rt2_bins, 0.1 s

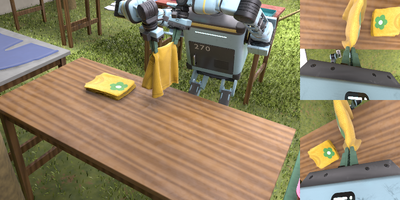R 475 -185 306, -24 9 -97, 31 95 1, 3. L 334 -138 308, 26 -9 -96, -31 -95 0, 5. Base. Camera 1690 362 881, -76 -35 -54, -44 90 3

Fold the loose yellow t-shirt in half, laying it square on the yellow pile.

0 128 128 128 128 127 131 255 127 125 128 127 128 133 255 128 128 128
